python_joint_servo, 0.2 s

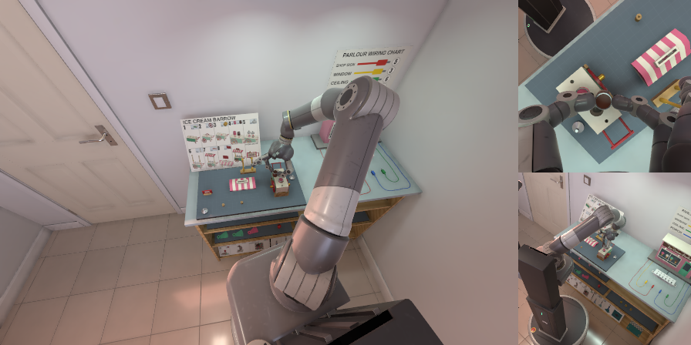R joints 50 47 35 98 -33 68 -66, 531 -158 135, -17 30 -94, 82 57 3, 21, tips 0 -25 158, 30 112 167, 0 20 160, -30 114 166. Torso joints 869. Base. Head -21 52. Camera 10 129 882, 58 -23 -78, -36 -93 0
arm.servo_j([0.879, 0.824, 0.603, 1.710, -0.583, 1.189, -1.150])
arm.gripper.move(0.021)
arm.move_thumb(0.000, -0.025, 0.158)
arm.move_index(0.030, 0.112, 0.167)
arm.move_middle(0.000, 0.020, 0.160)
arm.move_ring(-0.030, 0.114, 0.166)
torso.move(0.869)
base.move(0.000, 0.000, 0.000)
head.move(-0.372, 0.902)

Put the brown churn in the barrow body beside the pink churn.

arm.servo_j([0.864, 0.886, 0.601, 1.609, -0.690, 1.302, -1.323])
arm.gripper.move(0.006)
arm.move_thumb(0.000, -0.023, 0.157)
arm.move_index(0.030, 0.110, 0.167)
arm.move_middle(0.000, 0.016, 0.158)
arm.move_ring(-0.030, 0.115, 0.165)
head.move(-0.371, 0.902)
